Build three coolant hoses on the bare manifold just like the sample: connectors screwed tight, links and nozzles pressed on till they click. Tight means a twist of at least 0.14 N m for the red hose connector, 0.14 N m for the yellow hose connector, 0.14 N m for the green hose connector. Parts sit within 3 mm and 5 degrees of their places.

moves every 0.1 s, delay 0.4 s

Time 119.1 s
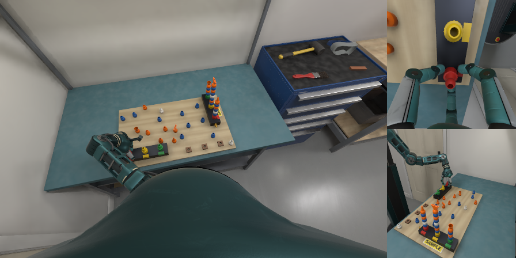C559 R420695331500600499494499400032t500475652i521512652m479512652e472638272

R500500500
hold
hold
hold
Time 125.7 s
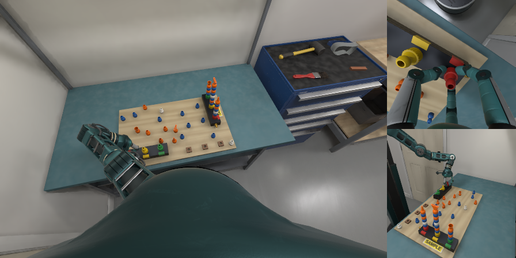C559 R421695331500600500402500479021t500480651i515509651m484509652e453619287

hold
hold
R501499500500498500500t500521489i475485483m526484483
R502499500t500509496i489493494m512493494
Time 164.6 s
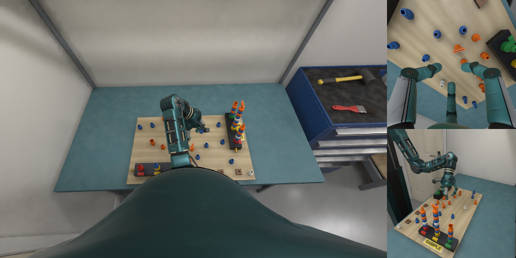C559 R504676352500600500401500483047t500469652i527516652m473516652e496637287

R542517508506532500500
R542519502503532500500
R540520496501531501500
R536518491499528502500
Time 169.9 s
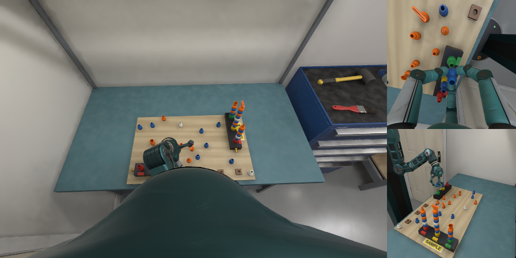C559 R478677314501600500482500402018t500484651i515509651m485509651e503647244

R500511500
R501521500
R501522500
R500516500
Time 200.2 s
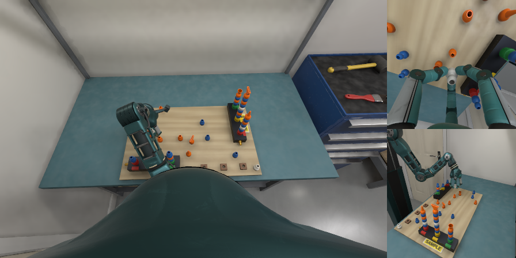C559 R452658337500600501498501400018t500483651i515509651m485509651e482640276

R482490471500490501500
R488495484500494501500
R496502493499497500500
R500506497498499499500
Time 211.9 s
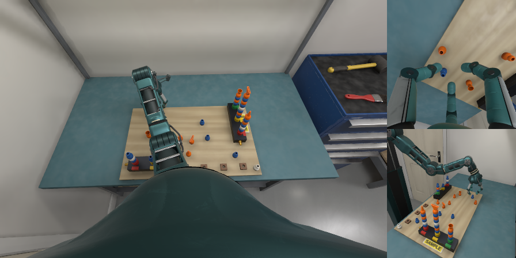C559 R457663385500600498513498401046t500469652i527516652m472516653e480617309

R500505500
hold
R500501499
hold
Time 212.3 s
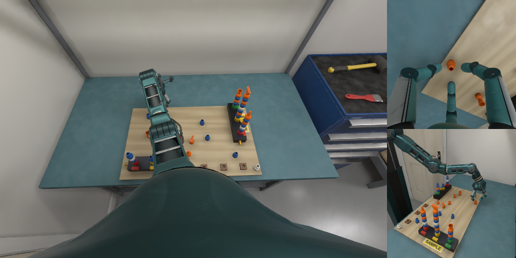C559 R458671391500600499513499401046t500469652i527516652m472516653e480614311

R499503500t500502500i499499500m503498499
R500515500t500508500i494496500m508495499
R500528500t500511501i491495501m511494500
R500528499t500512500i491495500m510494500
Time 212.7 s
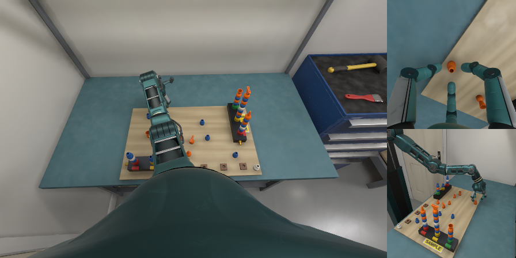C559 R458672391500600500513500401046t500469652i527516652m472516653e480614311

R500516500t500505500i491495500m504498500
R500507500t500505500i495497500m505497500
Rt500505498i495497497m506497497
Rt500514493i484491491m518490490
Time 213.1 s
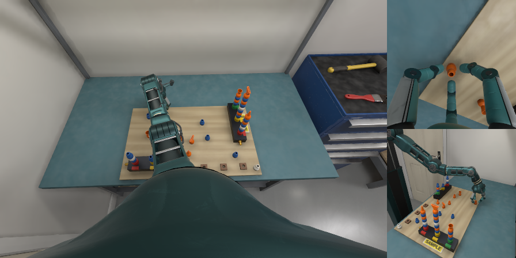C559 R458679391501600500513500401030t500478653i521512653m480511653e480613312

R500505500t500521488i475486483m526485482
Rm524486484
R500502499t500520489i474485483m526485483
R500496499499501500500t500522488i473484482m527484481
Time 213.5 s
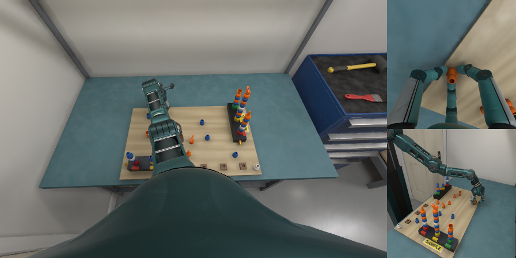C559 R457681392500600501513501401021t500482653i517510652m484509652e480613313

R500489497t500522487i472484481m528484480
R500484490500502500500
R501484479500502500500
R502484465500502500500
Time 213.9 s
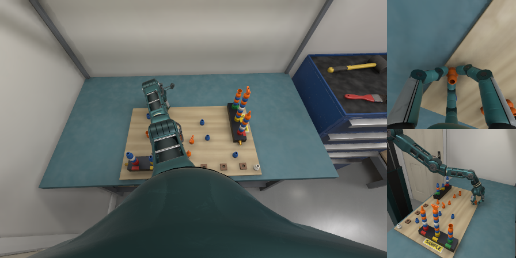C559 R457681392500600500513500401019t500484652i516509651m485509651e480613312

R503483455500502500500
R504482447499502500500
R504480443499502500500
R505479441499502500500
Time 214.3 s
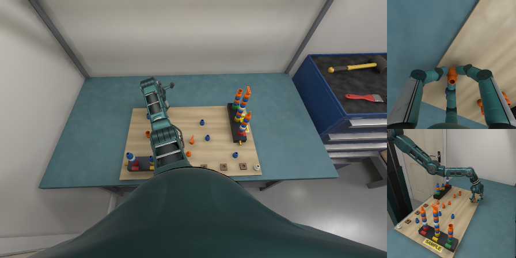C559 R458675386500600500510500400019t500484651i516509651m485509651e482622304

R507480440499502499500
R506480440
R504479440
R501478440498498500500
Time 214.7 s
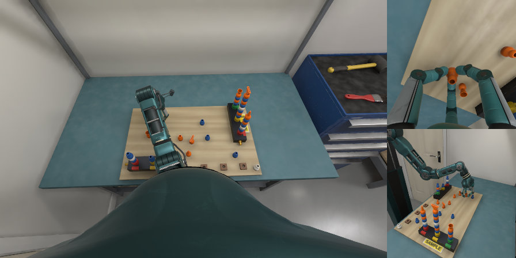C559 R459668364499600501507501400019t500484651i516509651m485509651e485635287

R497478440498497500500
R494479445499495500500
R491481452500494500500
R491486465500494501500
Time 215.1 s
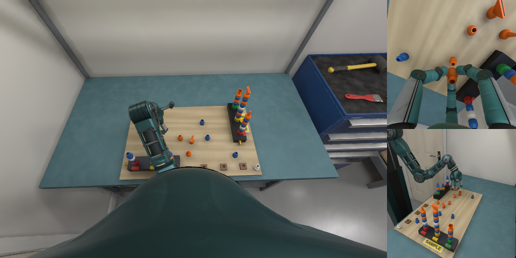C559 R461659340500600502506502400019t500484651i516509651m485509651e487642273

R492492479500495501500
R496499489499497500500
R501505493497499498500
R503506496
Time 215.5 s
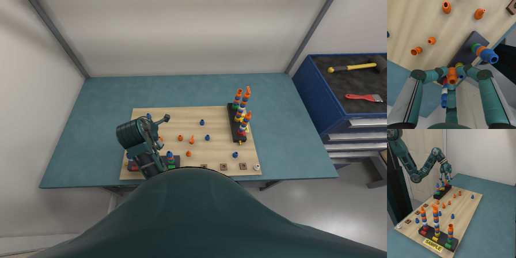C559 R459650318499600503513503401019t500484651i516509651m485509651e487644265

R502504498498500499500
hold
R500500500
hold
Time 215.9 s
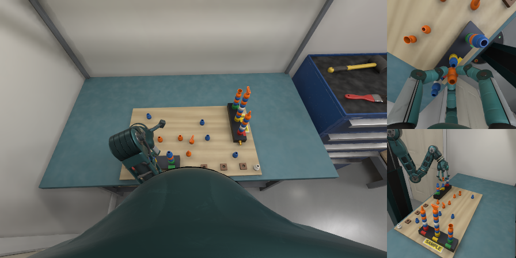C559 R458651313500600501516501401019t500484651i516509651m485509651e488645264

hold
R500509501t500526484i468482476m532481475
R500518501t500528482i465480472m535480472
R500520500t500529481i465480471m535480471
R500515500
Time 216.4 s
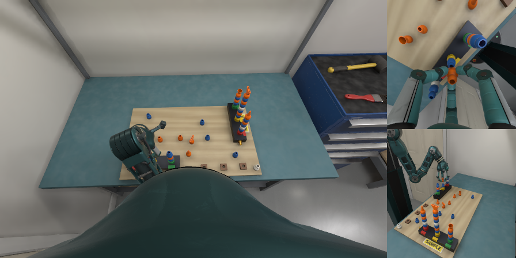C559 R458651313500600500516500401019t500484651i516509651m485509651e488645264

R500511500i465480471
R500511500
R500514499
R501516499
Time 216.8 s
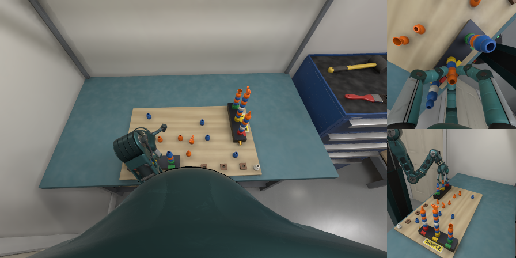C559 R458658313500600500516500401018t500484651i516509651m485509651e491646260

R501516498499500499500
hold
R501514499
hold
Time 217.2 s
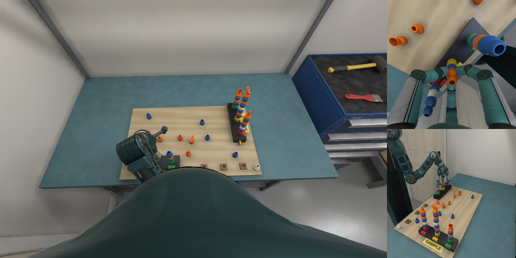C559 R458661314499600501516501401018t500484651i516509650m485509651e493646258

R502512499t500522487i472484481m528484480
R501507500t500508496i490494495m511494495
R501501500498500499500t500499500i500500501m500500501
R501500500499500500500t500499500i501500500
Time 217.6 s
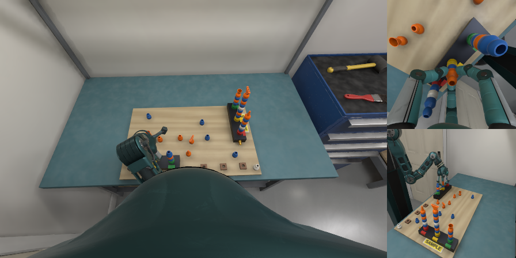C559 R458661314500600501516501401018t500484651i516509650m485509650e493646258

R501499500t500499500i501500500m499500500
R501492500500499500500t500498500i501501499m499501499
R500484500500498500500t500494500i504503500m495503499
R500479501500496500500t500487501i509505501m490506500
R499479505500495499500t500489501
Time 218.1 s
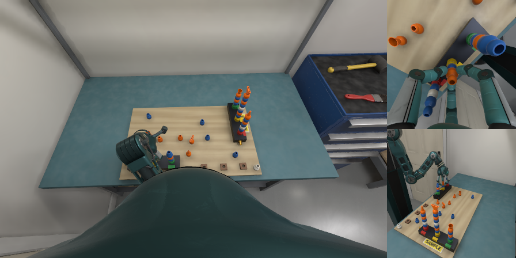C559 R458660313500600500516500401022t500482651i518510651m483510652e493646258

R497480516
R495482529500501500500m498501501
R493487544500507500500
R490493556500510500500
